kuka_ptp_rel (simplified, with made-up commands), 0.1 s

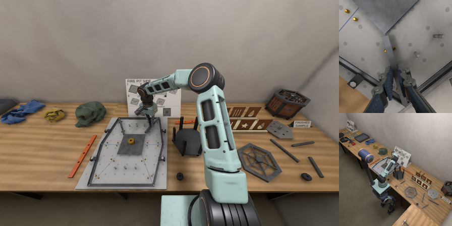R joints 2 55 47 85 -44 60 85, 537 264 902, 1 0 -100, 48 88 0, 12. Torso joints 370. Base. Camera 3 135 1511, 73 0 -69, 0 -100 0

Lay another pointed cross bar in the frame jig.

PTP_REL {A1 -0.18, A2 0.03, A3 -0.27, A4 0.26, A5 -0.03, A6 -0.37, A7 0.21}
GRIP(0.3)
